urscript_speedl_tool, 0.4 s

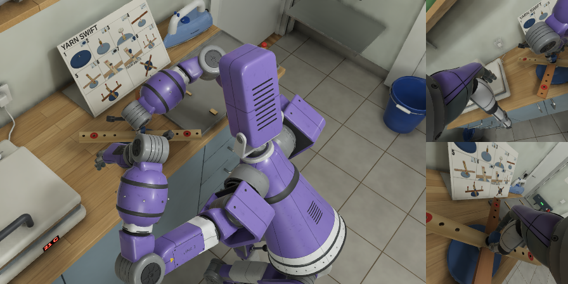R -144 1330 1049, 0 100 0, 10 0 100, 17, tips 15 24 124, 15 67 125, 7 45 63, -10 43 56. L -155 1129 740, 0 100 0, 87 0 -50, 96, tips 15 12 123, 21 -106 124, 4 -106 125, -13 -107 122. Base. Camera 1465, 6 80 60, 100 -8 0

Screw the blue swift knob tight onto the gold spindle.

speedl(in_tool([0.000, 0.002, 0.000, 0.00, 0.00, -0.21]), a=5) # right
rq_move(203) # right
set_thumb([-0.006, -0.031, 0.005]) # right
set_index([-0.005, 0.024, 0.005]) # right
set_middle([0.000, 0.000, 0.000]) # right
set_ring([0.000, 0.000, 0.000]) # right
speedl(in_tool([0.000, 0.000, 0.000, 0.00, 0.00, 0.00]), a=5) # left
rq_move(0) # left
set_thumb([0.000, 0.000, 0.000]) # left
set_index([0.000, 0.000, 0.000]) # left
set_middle([0.000, 0.000, 0.000]) # left
set_ring([0.000, 0.000, 0.000]) # left
set_base([0.000, 0.000, 0.000])
